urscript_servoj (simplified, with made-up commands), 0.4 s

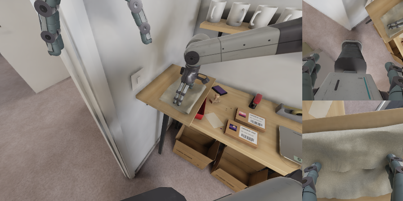R joints -34 130 33 119 113 -66 -78, 498 -318 1077, 0 0 -100, -58 81 0, 126, tips 0 -73 146, 12 75 147, -12 75 146. L joints 153 18 -108 85 -35 100 -28, 340 -7 1418, 0 0 -100, 0 -100 0, 126, tips 0 75 145, 12 -74 147, -12 -74 147. Torso joints 316. Camera 106 -24 1496, 67 -20 -72, -27 -96 2
right: servoj([-0.5873, 2.2696, 0.5709, 2.0738, 1.9731, -1.1531, -1.3632])
right: rq_move(0)
right: set_thumb([0.000, -0.073, 0.146])
right: set_index([0.012, 0.075, 0.147])
right: set_middle([-0.012, 0.075, 0.146])
left: servoj([2.6638, 0.3191, -1.8835, 1.4757, -0.6173, 1.7472, -0.4855])
left: rq_move(0)
left: set_thumb([0.000, 0.075, 0.145])
left: set_index([0.012, -0.074, 0.147])
left: set_middle([-0.012, -0.074, 0.147])
set_torso([0.316])

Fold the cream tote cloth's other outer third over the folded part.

right: servoj([-0.5971, 2.3366, 0.5292, 1.9891, 2.0358, -1.1166, -0.8703])
right: set_thumb([0.000, -0.070, 0.147])
right: set_index([0.012, 0.074, 0.147])
right: set_middle([-0.012, 0.074, 0.147])
left: servoj([2.6635, 0.3169, -1.8835, 1.4729, -0.6172, 1.7479, -0.4861])
